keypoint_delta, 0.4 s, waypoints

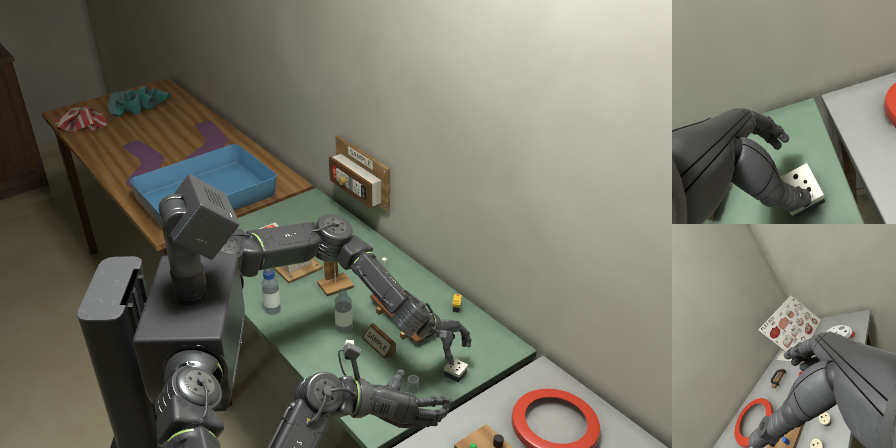R 116 973 916, 59 37 72, 75 9 -66, 81, tips 13 -10 103, 18 89 104, 3 90 105, -11 90 102, -24 88 86. L 256 1297 1341, 31 93 -17, -62 7 -78, 57, tips 12 -4 105, 20 -74 105, 5 -74 106, -9 -34 55, -18 -33 50. Base. Camera 1378, -2 56 83, 100 4 0

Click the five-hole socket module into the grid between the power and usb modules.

R500500500 L498532501503499503497500496t500500500i500502500m500502500r500500500l500500500 B500500500
